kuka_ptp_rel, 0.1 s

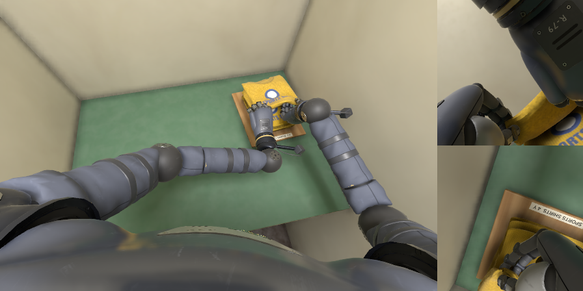R joints 21 24 -30 93 15 -66 -152, 628 -218 910, 96 6 -28, -27 -2 -96, 2, tips 19 40 123, 23 58 125, 4 57 125, -13 52 122, -28 54 110. L joints 38 -7 -89 62 -47 -86 106, 570 -88 902, 74 15 -66, -65 -13 -75, 0, tips 18 -47 121, 16 -63 126, 4 -53 123, -12 -52 122, -28 -53 110. Torso joints 809. Base. Head 7 63. Camera 112 8 1500, 45 6 -89, 13 -99 0

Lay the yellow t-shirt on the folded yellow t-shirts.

R: PTP_REL {A1 -0.38, A2 0.35, A3 -0.03, A4 0.35, A5 0.24, A6 -0.22, A7 0.00}
R: GRIP(0.0)
L: PTP_REL {A1 -0.39, A2 -0.25, A3 -0.20, A4 -0.32, A5 -0.29, A6 -0.19, A7 0.28}
